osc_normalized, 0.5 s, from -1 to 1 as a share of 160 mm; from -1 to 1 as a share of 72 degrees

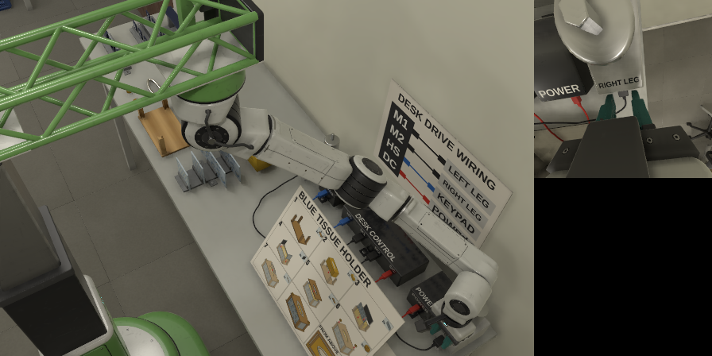R 679 -472 71, 1 0 -100, 0 -100 0, 31. Base. Camera 39 -708 1370, 31 53 -79, 86 -51 0

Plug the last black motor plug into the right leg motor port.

[0.013, -0.002, 0.537, 0.001, 0.005, -0.001, -0.48, 0.000, 0.000, 0.000]
